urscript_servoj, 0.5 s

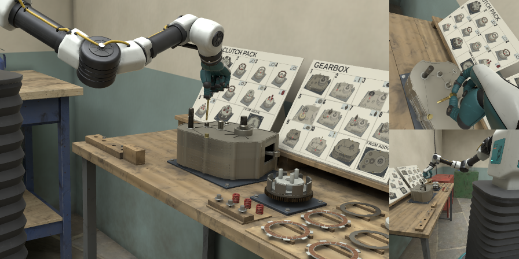R joints 20 59 86 73 -74 -26, 480 -524 219, 0 -1 -100, 93 37 0, 0, tips 17 35 106, 20 55 108, 7 45 63, -10 42 56, -22 42 51. Torso joints 453. Base. Camera -894 -1510 534, 78 59 -23, 61 -79 3
servoj([0.3487, 1.0310, 1.4941, 1.2764, -1.2935, -0.4512])
rq_move(255)
set_thumb([0.017, 0.035, 0.106])
set_index([0.020, 0.055, 0.108])
set_middle([0.007, 0.045, 0.063])
set_ring([-0.010, 0.042, 0.056])
set_little([-0.022, 0.042, 0.051])
set_torso([0.453])
set_base([0.000, 0.000, 0.0000])

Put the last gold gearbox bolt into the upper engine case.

servoj([0.3525, 1.0315, 1.4817, 1.2819, -1.2936, -0.4614])
set_thumb([0.019, 0.041, 0.104])
set_index([0.021, 0.048, 0.104])
set_ring([-0.010, 0.043, 0.056])
set_base([-0.007, -0.021, 0.0310])
